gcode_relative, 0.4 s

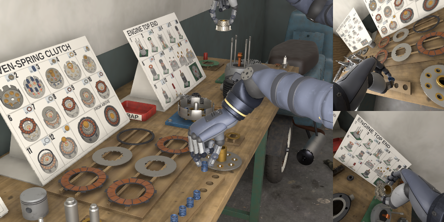R 584 -331 265, 0 0 -100, 100 -1 0, 38, tips 15 19 124, 24 72 125, 6 73 125, -10 43 56, -22 42 51. L 443 388 68, 0 0 -100, -91 -42 0, 3, tips 15 -33 124, 16 -59 125, 6 -44 67, -10 -40 60, -21 -40 54. Base. Camera 221 1205 532, 33 -87 -37, -93 -36 0

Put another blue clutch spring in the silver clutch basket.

T1 G91 G1 X0.0 Y0.0 Z0.0 A0.0 B0.0 C0.0 S23.6
T2 G91 G1 X25.6 Y-86.5 Z20.4 A-0.2 B-0.2 C7.9 S0.0
T2 M100 (middle) 0.1 -0.1 -3.0
T2 M100 (ring) 0.0 -0.9 -1.3
T2 M100 (little) -0.5 -1.2 -2.1
